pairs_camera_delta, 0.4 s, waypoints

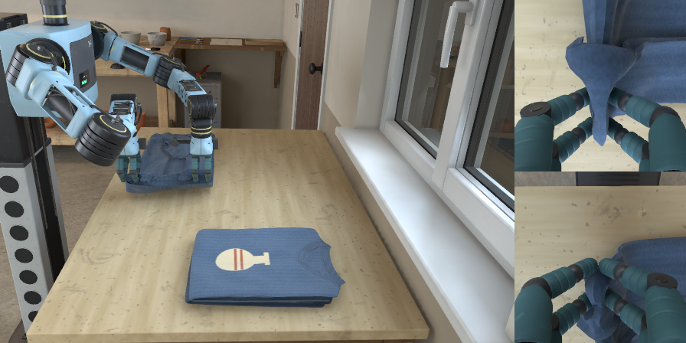R -379 17 1357, -4 91 42, -6 -42 91, 0, tips 19 -10 128, 19 6 128, -19 8 128, -19 -9 128. L -167 16 1378, -3 91 41, -6 -41 91, 4, tips 18 10 128, 19 -10 129, -19 -9 129, -19 9 128. Base. Camera 1450, 3 -91 -41

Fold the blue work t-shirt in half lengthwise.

R: position x=+1 y=-66 z=-1 rotation rx=-0.1 ry=+0.5 rz=+0.3 grip=-1 thumb thumb_x=+0 thumb_y=+22 thumb_z=-13 index index_x=+0 index_y=-31 index_z=-22 middle middle_x=+0 middle_y=-32 middle_z=-23 ring ring_x=+0 ring_y=+33 ring_z=-24 | L: position x=+0 y=-64 z=-4 rotation rx=+0.0 ry=+0.4 rz=+0.3 grip=-4 thumb thumb_x=+0 thumb_y=-22 thumb_z=-13 index index_x=+0 index_y=+34 index_z=-24 middle middle_x=+0 middle_y=+34 middle_z=-24 ring ring_x=+0 ring_y=-34 ring_z=-24 | base forward=+0 left=+0 turn_left=+0.0
